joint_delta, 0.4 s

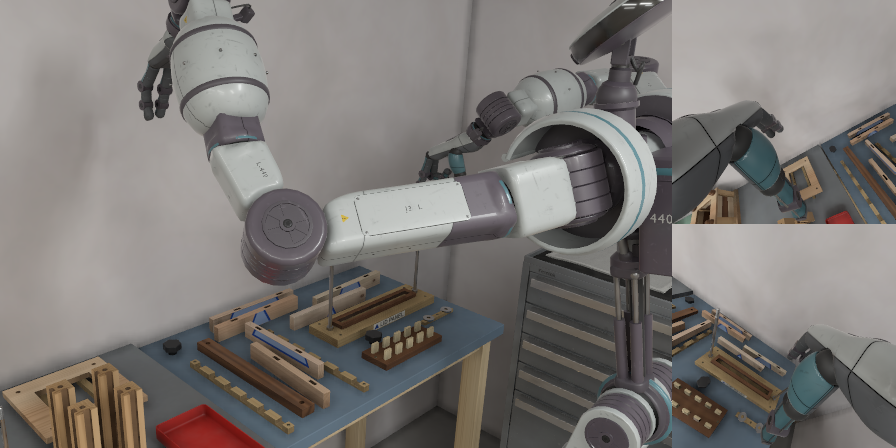R joints 119 62 -109 139 55 -71 82, 526 -167 383, 4 3 -100, 100 7 4, 83, tips 21 -14 152, 22 125 154, 8 55 93. L joints 79 64 -23 95 69 -103 15, 638 538 645, 0 0 -100, -100 0 0, 119, tips 21 14 152, 30 -130 154, 6 -130 154. Torso joints 555. Base. Camera -468 1262 894, 65 -68 -33, -72 -70 3

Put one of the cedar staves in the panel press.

R520491472502514478532499t500500500i500504498m500500500 L498500500500500501500500
